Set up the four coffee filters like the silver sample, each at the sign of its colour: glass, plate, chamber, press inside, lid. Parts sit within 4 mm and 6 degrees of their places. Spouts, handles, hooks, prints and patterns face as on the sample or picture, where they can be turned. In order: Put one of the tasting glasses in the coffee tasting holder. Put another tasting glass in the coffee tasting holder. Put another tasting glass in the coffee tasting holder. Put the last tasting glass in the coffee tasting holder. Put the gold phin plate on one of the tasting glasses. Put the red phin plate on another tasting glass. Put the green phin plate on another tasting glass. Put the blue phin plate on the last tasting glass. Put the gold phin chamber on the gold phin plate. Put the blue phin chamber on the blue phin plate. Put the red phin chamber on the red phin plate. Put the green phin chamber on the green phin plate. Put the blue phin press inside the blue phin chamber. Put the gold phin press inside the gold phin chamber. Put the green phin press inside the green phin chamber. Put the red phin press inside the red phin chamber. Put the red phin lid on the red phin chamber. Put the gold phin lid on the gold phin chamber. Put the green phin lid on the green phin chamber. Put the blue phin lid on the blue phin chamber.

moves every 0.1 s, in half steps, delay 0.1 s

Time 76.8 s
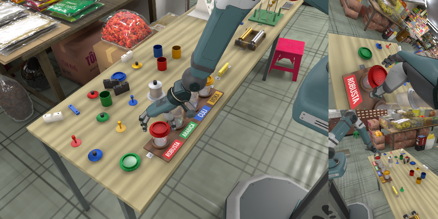C546 R489669393499600500400499506086t514496624i524596626m506597626e558537392

R492462480500496500500
R478476454500492500500
R462492431500486500500
R443514423500486500500
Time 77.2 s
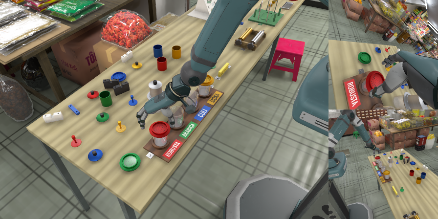C546 R486663386498600500400498502085t515496624i524597626m506597626e559535388

R430530432500488500500
R422548448500492500500
R421558464499494502500
R431568478
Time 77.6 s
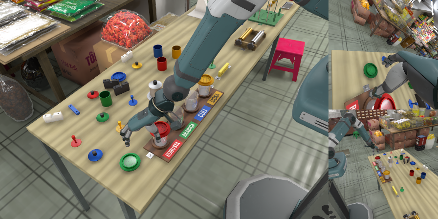C546 R472670374499600500400499494085t515496624i524597626m506597626e551549382

R446572491
R468564498
R486546500
R496524502
